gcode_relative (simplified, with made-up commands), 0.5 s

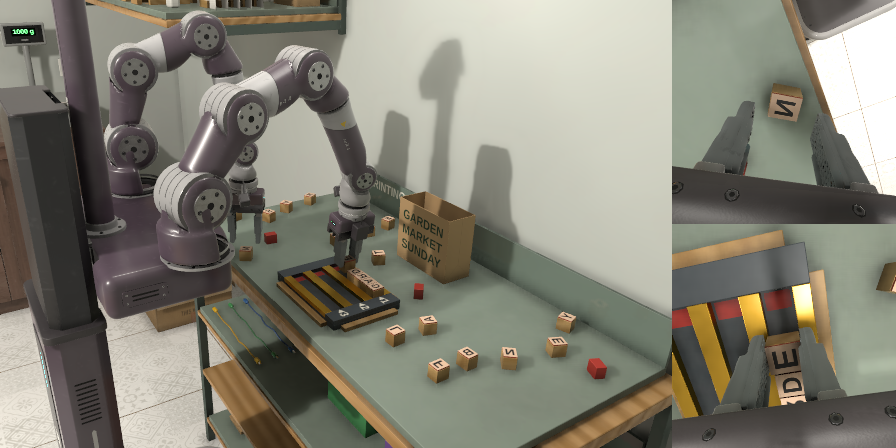R 451 -80 878, 0 17 -98, 100 -1 0, 29. L 301 146 878, -1 0 -100, -83 56 0, 52. Base. Camera -264 -1144 1526, 50 77 -40, 84 -53 2

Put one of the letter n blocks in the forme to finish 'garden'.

T1 G91 G1 X-0.6 Y-6.8 Z-14.8 A0.6 B-0.5 C0.0 S0.0
T2 G91 G1 X-0.4 Y0.2 Z0.1
